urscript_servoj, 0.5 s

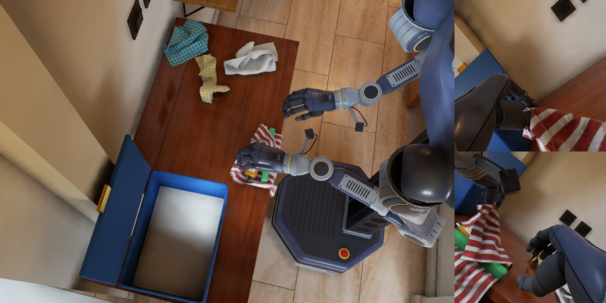R joints -32 -50 -8 121 72 22 -73, 308 -77 99, 61 19 -77, 73 23 64, 44, tips 15 18 124, 21 76 125, 4 76 125, -13 77 122, -28 79 109. L joints 4 -27 -25 114 107 21 -116, 435 99 116, 67 0 -74, -74 0 -67, 0, tips 15 -42 125, 21 -51 126, 7 -51 127, -13 -47 122, -28 -49 109. Torso joints 620. Base. Camera 402 538 1233, 7 -37 -93, -97 -23 2
servoj([-0.5574, -0.8640, -0.1431, 2.1064, 1.2580, 0.3773, -1.2711]) # right
rq_move(139) # right
set_thumb([0.015, 0.018, 0.124]) # right
set_index([0.021, 0.076, 0.125]) # right
set_middle([0.004, 0.076, 0.125]) # right
set_ring([-0.013, 0.077, 0.122]) # right
set_little([-0.028, 0.079, 0.109]) # right
servoj([0.0696, -0.4741, -0.4374, 1.9833, 1.8707, 0.3721, -2.0325]) # left
rq_move(255) # left
set_thumb([0.015, -0.042, 0.125]) # left
set_index([0.021, -0.051, 0.126]) # left
set_middle([0.007, -0.051, 0.127]) # left
set_ring([-0.013, -0.047, 0.122]) # left
set_little([-0.028, -0.049, 0.109]) # left
set_torso([0.620])
set_base([0.000, 0.000, 0.0000])

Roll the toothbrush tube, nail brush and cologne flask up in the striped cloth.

rq_move(138) # right
set_thumb([0.015, 0.017, 0.124]) # right
set_little([-0.027, 0.079, 0.109]) # right
servoj([0.0042, -0.3842, -0.4037, 1.9992, 2.1865, 0.4843, -2.3005]) # left
set_thumb([0.019, -0.075, 0.108]) # left
set_index([0.019, -0.030, 0.116]) # left
set_middle([0.005, -0.039, 0.120]) # left
set_little([-0.027, -0.050, 0.109]) # left
set_base([0.000, 0.000, 0.0002])
